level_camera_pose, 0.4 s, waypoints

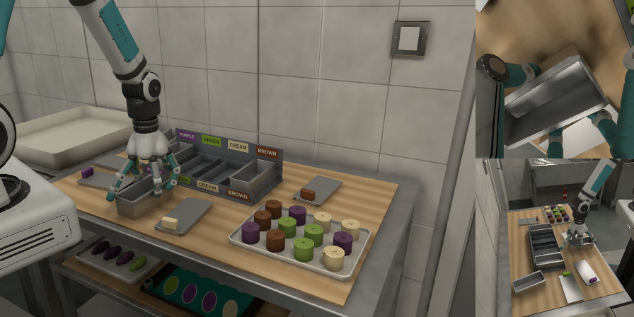R -223 439 880, 0 100 0, 87 0 -50, 60, tips 0 -37 146, 106 -35 135, 21 32 147, -21 31 146, -106 -35 135. Base. Camera 492, -1 39 92, 100 2 0
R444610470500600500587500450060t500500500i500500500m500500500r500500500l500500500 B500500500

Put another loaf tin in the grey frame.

R447593474499600500586500449045t500515494i494502504m493486495r506488496l507502505
